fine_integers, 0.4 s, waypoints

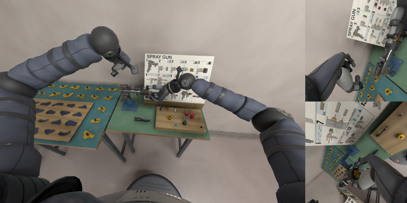R 538 97 1020, 0 100 -2, 16 -2 -99, 32, tips 11 22 124, 24 68 125, 6 70 125, -10 43 56, -22 42 51. L 548 225 1123, 18 50 -85, -94 33 0, 18, tips 17 -24 106, 17 -70 107, 6 -43 75, -10 -40 66, -22 -39 60. Base. Camera 128 8 1394, 67 8 -74, 12 -99 0
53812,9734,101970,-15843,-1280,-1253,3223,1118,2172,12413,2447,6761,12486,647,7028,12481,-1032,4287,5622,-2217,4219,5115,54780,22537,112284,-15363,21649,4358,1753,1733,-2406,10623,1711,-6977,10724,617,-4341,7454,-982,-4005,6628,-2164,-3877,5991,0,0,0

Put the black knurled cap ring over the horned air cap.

53600,10062,101963,-15719,2506,2599,3583,992,1892,12411,2448,6993,12473,649,7282,12483,-1043,4310,5606,-2155,4174,5124,54833,22679,112224,-15373,21663,4352,1722,1724,-2386,10627,1707,-6991,10730,615,-4340,7463,-986,-4011,6651,-2144,-3879,5998,-2,0,1
